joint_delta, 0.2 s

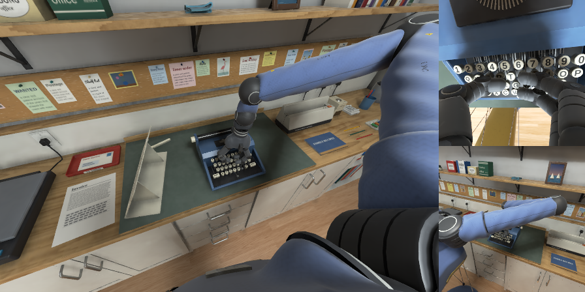R joints 113 55 -123 133 -64 1 -96, 562 -256 93, 3 13 -99, -17 -98 -13, 18, tips 0 -21 159, 15 18 157, -15 20 160. Torso joints 665. Base. Head -20 45. Camera 130 -35 683, 66 -24 -71, -34 -94 0

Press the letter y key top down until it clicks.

R498501500498503504496502t500500500i500503507m500500500 B500500500 E500500
